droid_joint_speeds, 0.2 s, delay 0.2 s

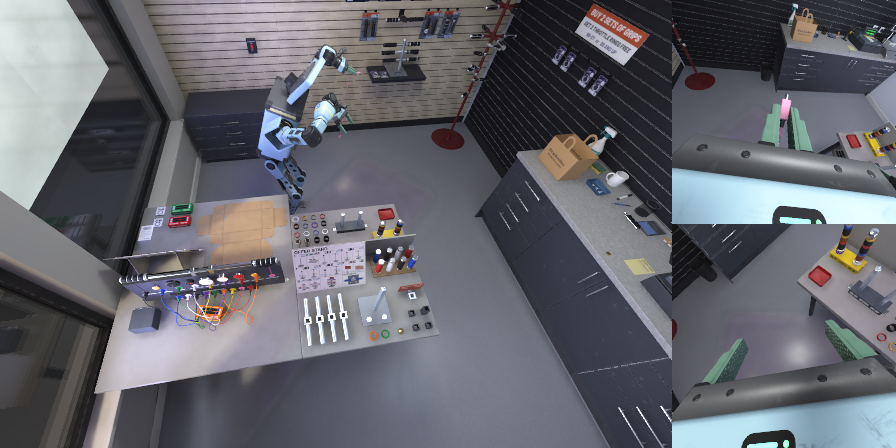R joints 141 39 -88 117 -99 102 -88, 478 -182 477, 63 -20 -75, -31 -95 -1, 108. L joints 153 41 -82 110 -106 90 -112, 489 176 653, 90 0 -44, 1 -100 1, 12. Torso joints 466. Base. Camera 513 -1768 1642, -3 57 -82, 99 10 3

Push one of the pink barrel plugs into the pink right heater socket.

[0.00, -0.02, 0.00, -0.01, 0.00, 0.00, 0.00, 0.01, -0.01, 0.01, 0.00, 0.00, 0.00, -0.01, -0.01, 1.00, 0.000, 0.014, 0.001, -0.01]
